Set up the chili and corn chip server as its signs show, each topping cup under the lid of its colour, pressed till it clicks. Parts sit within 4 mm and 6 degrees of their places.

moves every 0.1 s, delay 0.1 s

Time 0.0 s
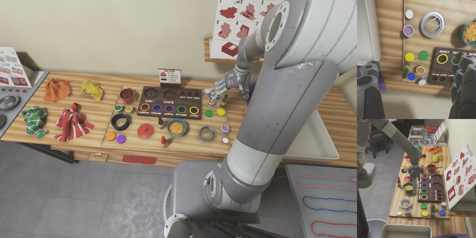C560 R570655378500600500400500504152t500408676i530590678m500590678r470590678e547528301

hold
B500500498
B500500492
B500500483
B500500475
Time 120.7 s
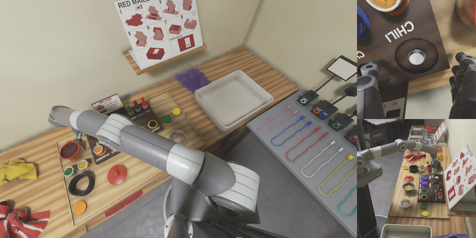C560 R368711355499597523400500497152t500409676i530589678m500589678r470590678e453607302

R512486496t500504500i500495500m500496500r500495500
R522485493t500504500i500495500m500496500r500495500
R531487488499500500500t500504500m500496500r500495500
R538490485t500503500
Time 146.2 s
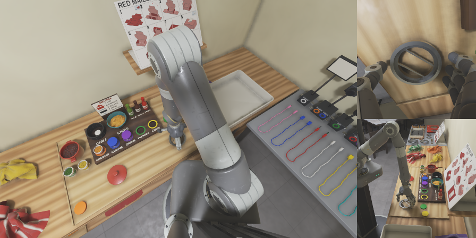C560 R500721347507600501484500599124t500426676i530574678m500574678r470573678e499555325

R500505500t500503500i500496500m500496500r500496500
Rt500501500i500496500m500496500r500496500
Rt500501500i500496500m500496500r500496500
Rt500502500i500496500m500496500r500496500
Rt500503500i500495500m500496500r500496500
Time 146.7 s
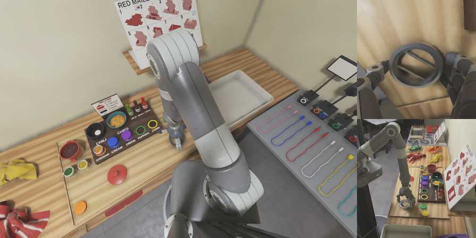C560 R500722347507600501484500599114t500430676i530568678m500568678r470567678e499556325

Rt500503500i500495500m500496500r500495500
Rt500499500i500495500m500496500
Rt500498500i500495500m500501500r500495500
Ri500495500r500495500
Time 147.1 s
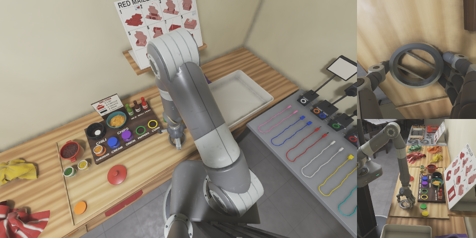C560 R500722347507600501484500599113t500430676i530562678m500566678r470562678e499556325

Ri500495500r500495500
Ri500495500r500495500
Ri500495500r500495500
Ri500495500r500501500
Rt500506500i500499500m500499500r500499500
Rt500511501i500499500m500497500r500498500
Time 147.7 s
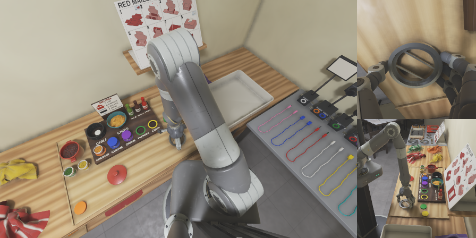C560 R500722347507600501484500599112t500430676i530557678m500566678r470558678e499556325

Rt500515501i500496500m500495500r500495500
Ri500494500r500494500
R500496500500497500500t500513501i500492500m500494501r500492500
R500492500500493500500
R497487500500488500500
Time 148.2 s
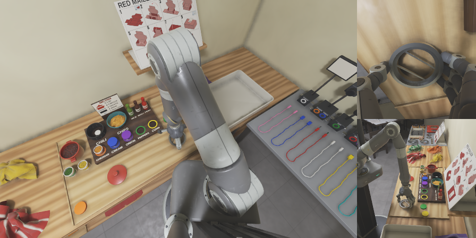C560 R500720347507600502479500598110t500432676i530557678m500565678r470558678e499555324

R494483500500485500500m500495500
R487481500500483500500
R479480501500482500500
R472481502500483500500
